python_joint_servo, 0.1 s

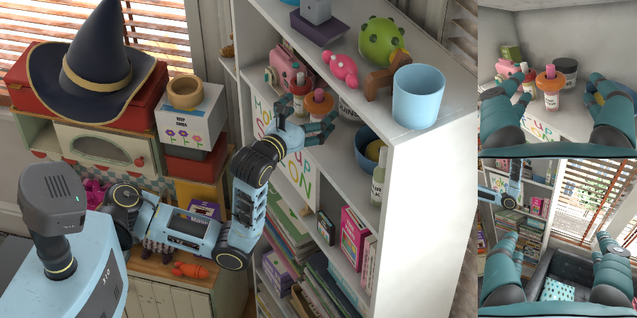R joints -10 39 63 121 128 -90 39, 323 -338 1405, 56 82 -11, 81 -52 26, 112, tips 19 -66 131, 19 66 131, -19 66 131, -19 -66 131. L joints 68 3 -3 105 -70 -98 97, 451 455 1583, 30 95 -11, 95 -30 0, 95, tips 19 55 131, 19 -56 131, -19 -51 131, -19 51 132. Torso joints 887. Camera 735 -711 2695, -25 65 -72, 95 30 -6
right.servo_j([-0.178, 0.684, 1.108, 2.119, 2.226, -1.577, 0.687])
right.gripper.move(0.112)
right.move_thumb(0.019, -0.066, 0.131)
right.move_index(0.019, 0.066, 0.131)
right.move_middle(-0.019, 0.066, 0.131)
right.move_ring(-0.019, -0.066, 0.131)
left.servo_j([1.195, 0.050, -0.053, 1.830, -1.215, -1.703, 1.694])
left.gripper.move(0.095)
left.move_thumb(0.019, 0.055, 0.131)
left.move_index(0.019, -0.056, 0.131)
left.move_middle(-0.019, -0.051, 0.131)
left.move_ring(-0.019, 0.051, 0.132)
torso.move(0.887)

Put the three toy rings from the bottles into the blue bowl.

right.servo_j([-0.178, 0.684, 1.108, 2.117, 2.226, -1.578, 0.686])
left.servo_j([1.183, 0.071, -0.063, 1.832, -1.249, -1.697, 1.707])
left.gripper.move(0.096)
left.move_thumb(0.019, 0.056, 0.131)
